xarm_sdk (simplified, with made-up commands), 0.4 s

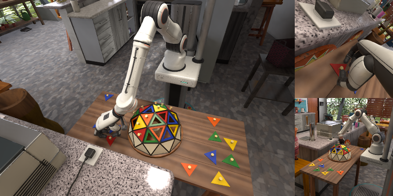R 672 -218 26, 2 0 -100, 42 -91 1, 14, tips 24 42 155, 25 91 156, 9 62 105, -14 57 94, -30 56 84. Base. Camera 1008 185 789, -65 -29 -70, -36 93 -4
arm.set_servo_cartesian([671.9, -218.4, 26.4, 179.6, -1.1, 24.9])
arm.set_gripper_position(87)
arm.move_thumb(24.1, 41.5, 154.8)
arm.move_index(24.9, 91.4, 156.4)
arm.move_middle(8.9, 62.1, 105.5)
arm.move_ring(-14.3, 57.3, 93.5)
arm.move_little(-30.2, 55.8, 84.3)
base.move(0.0, 0.0, 0.0)

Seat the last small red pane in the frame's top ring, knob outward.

arm.set_servo_cartesian([670.8, -218.0, 9.2, 179.6, -1.0, 24.9])
arm.set_gripper_position(37)
arm.move_thumb(24.1, 46.5, 154.8)
arm.move_index(24.9, 86.4, 156.4)
arm.move_middle(8.9, 62.2, 105.7)
arm.move_ring(-14.4, 57.3, 93.7)
arm.move_little(-29.7, 56.0, 84.2)
base.move(-0.1, 0.0, 0.0)
